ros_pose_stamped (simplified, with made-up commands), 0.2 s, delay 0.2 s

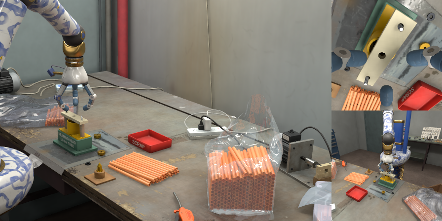R 491 203 142, 0 0 -100, 100 1 0, 55, tips 0 -35 136, 30 17 137, -31 18 137. Base. Camera -387 -1312 718, 61 72 -32, 77 -64 2
pose: {position: {x: 0.4914, y: 0.2032, z: 0.1418}, orientation: {x: -0.704, y: -0.710, z: 0.001, w: 0.001}}
gripper: {position: 0.0546}
thumb: {thumb_x: 0.0000, thumb_y: -0.0353, thumb_z: 0.1364}
index: {index_x: 0.0303, index_y: 0.0174, index_z: 0.1366}
middle: {middle_x: -0.0310, middle_y: 0.0175, middle_z: 0.1365}
base: {forward: 0.0000, left: 0.0000, turn_left: 0.000}

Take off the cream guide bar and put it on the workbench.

pose: {position: {x: 0.4926, y: 0.2040, z: 0.1176}, orientation: {x: -0.703, y: -0.711, z: 0.001, w: 0.001}}
gripper: {position: 0.0545}
index: {index_x: 0.0302, index_y: 0.0173, index_z: 0.1366}
middle: {middle_x: -0.0308, middle_y: 0.0173, middle_z: 0.1364}
